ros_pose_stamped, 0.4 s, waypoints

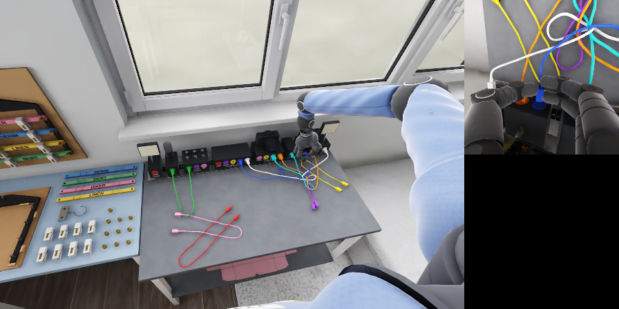R 778 -608 53, -8 -29 -95, 5 95 -30, 3, tips 0 -17 159, 15 6 160, -15 12 160. Base. Head -16 49. Camera 133 37 961, 63 -21 -75, -28 -96 3
pose: {position: {x: 0.7779, y: -0.6075, z: 0.0527}, orientation: {x: -0.029, y: -0.987, z: 0.150, w: 0.038}}
gripper: {position: 0.0031}
thumb: {thumb_x: 0.0000, thumb_y: -0.0166, thumb_z: 0.1587}
index: {index_x: 0.0152, index_y: 0.0063, index_z: 0.1600}
middle: {middle_x: -0.0152, middle_y: 0.0117, middle_z: 0.1603}
base: {forward: 0.0000, left: 0.0000, turn_left: 0.000}
head: {pan: -0.284, tilt: 0.851}

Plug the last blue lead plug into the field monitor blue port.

pose: {position: {x: 0.7857, y: -0.6081, z: 0.0509}, orientation: {x: -0.029, y: -0.987, z: 0.151, w: 0.037}}
gripper: {position: 0.0000}
thumb: {thumb_x: 0.0000, thumb_y: 0.0020, thumb_z: 0.1465}
index: {index_x: 0.0152, index_y: -0.0084, index_z: 0.1506}
middle: {middle_x: -0.0152, middle_y: -0.0048, middle_z: 0.1511}
